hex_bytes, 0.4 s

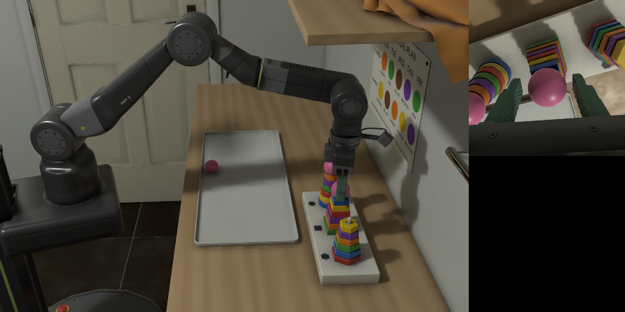R 234 670 998, 0 100 0, -21 0 -98, 59. Base. Camera 1619, -1 50 87, 100 3 0

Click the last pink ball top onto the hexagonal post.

7F87FD7AF800800800772800800800
